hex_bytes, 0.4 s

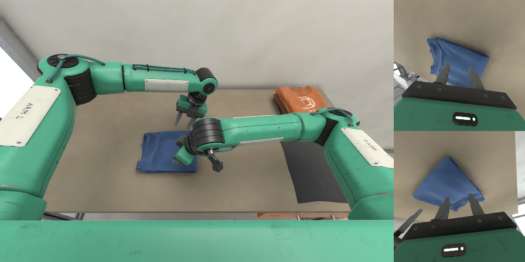R -59 505 281, -42 88 21, -49 -2 -87, 47. L -60 508 430, -42 90 -15, 91 42 0, 46. Base. Head 0 52. Camera 1409, 0 79 61, 100 0 0

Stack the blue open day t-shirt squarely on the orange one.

8C17827B57B0750B5E93C7EF8E87B18C97E57DD955800800800800800
